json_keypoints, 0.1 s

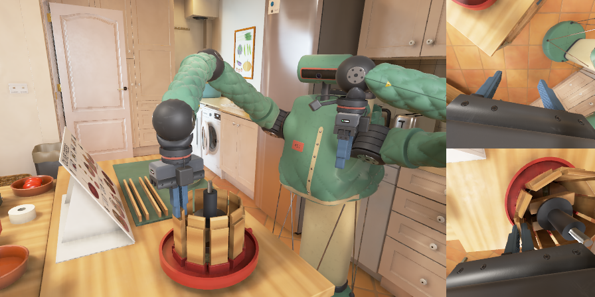R 876 176 163, -2 3 -100, -100 5 2, 6. L 492 343 260, 0 0 -100, -94 -34 0, 76. Base. Camera 1151 674 476, -60 -75 -28, -79 62 2
{"right": {"points": [878.4, 172.5, 283.0, 888.9, 175.5, 162.8, 863.1, 176.8, 163.3]}, "left": {"points": [492.5, 342.5, 380.4, 447.3, 326.3, 260.5, 537.3, 358.9, 260.4]}, "base": [0.0, 0.0, 0.000]}

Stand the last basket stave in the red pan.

{"right": {"points": [874.3, 181.0, 275.3, 884.1, 180.4, 155.3, 864.1, 181.4, 155.4]}, "left": {"points": [492.5, 342.2, 380.5, 447.4, 326.1, 260.5, 537.4, 358.7, 260.5]}, "base": [0.0, -0.1, 0.000]}
